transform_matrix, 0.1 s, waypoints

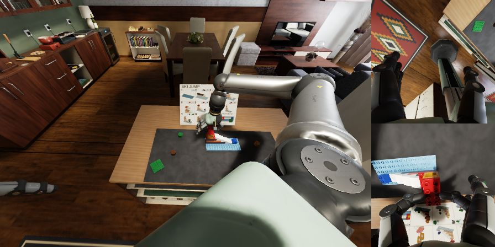R 437 -425 141, 1 0 -100, 54 84 0, 25, tips 0 -23 129, 23 78 145, 0 19 131, -23 78 145. L 352 250 417, 0 -1 -100, 0 -100 1, 126, tips 0 76 145, 23 -74 147, 0 -74 147, -23 -74 147. Base. Head -33 48. Camera 120 -44 723, 56 -36 -74, -54 -84 0
right matrix: -0.838 0.545 0.011 0.437 0.545 0.838 -0.001 -0.425 -0.009 0.005 -1.000 0.141; gripper: 0.025; thumb: 0.000 -0.023 0.129; index: 0.023 0.078 0.145; middle: 0.000 0.019 0.131; ring: -0.023 0.078 0.145
left matrix: 1.000 0.000 -0.003 0.352 0.000 -1.000 -0.005 0.250 -0.003 0.005 -1.000 0.417; gripper: 0.126; thumb: 0.000 0.076 0.145; index: 0.023 -0.074 0.147; middle: 0.000 -0.074 0.147; ring: -0.023 -0.074 0.147
base: 0.000 0.000 0.000
head: -0.570 0.834

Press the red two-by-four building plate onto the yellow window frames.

right matrix: -0.839 0.544 0.013 0.436 0.544 0.839 0.009 -0.425 -0.006 0.015 -1.000 0.139; gripper: 0.028; thumb: 0.000 -0.025 0.129; index: 0.023 0.079 0.145; middle: 0.000 0.021 0.130
left matrix: 1.000 0.000 -0.001 0.351 0.000 -1.000 -0.001 0.250 -0.001 0.001 -1.000 0.418
head: -0.555 0.831
